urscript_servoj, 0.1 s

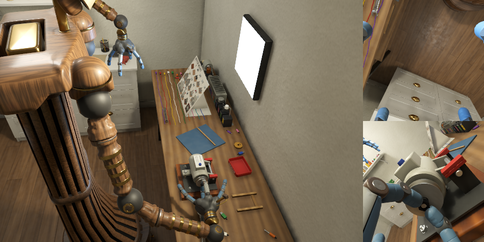R joints 83 21 -66 60 106 -103 70, 533 -310 929, 20 98 0, 0 0 -100, 13, tips 0 -16 163, 122 0 175, 0 17 162, -121 0 174. L joints 107 124 -111 139 100 -52 83, 329 529 1216, 0 0 -100, -49 -87 0, 195, tips 0 110 179, 110 0 179, 0 -110 179, -110 0 179. Torso joints 535. Base. Camera 72 -1170 2166, 28 71 -64, 94 -34 2
servoj([1.4444, 0.3732, -1.1578, 1.0552, 1.8574, -1.7981, 1.2232]) # right
rq_move(238) # right
set_thumb([0.000, -0.016, 0.163]) # right
set_index([0.122, 0.000, 0.175]) # right
set_middle([0.000, 0.017, 0.162]) # right
set_ring([-0.121, 0.000, 0.174]) # right
servoj([1.8646, 2.1635, -1.9450, 2.4281, 1.7493, -0.8991, 1.4489]) # left
rq_move(0) # left
set_thumb([0.000, 0.110, 0.179]) # left
set_index([0.110, 0.000, 0.179]) # left
set_middle([0.000, -0.110, 0.179]) # left
set_ring([-0.110, 0.000, 0.179]) # left
set_torso([0.535])
set_base([0.000, 0.000, 0.0000])

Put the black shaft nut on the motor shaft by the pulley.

servoj([1.4446, 0.3719, -1.1583, 1.0566, 1.8569, -1.7974, 1.2236]) # right
rq_move(234) # right
set_thumb([0.000, -0.017, 0.163]) # right
set_index([0.122, 0.000, 0.174]) # right
set_middle([0.000, 0.019, 0.162]) # right
set_base([0.000, 0.000, 0.0002])
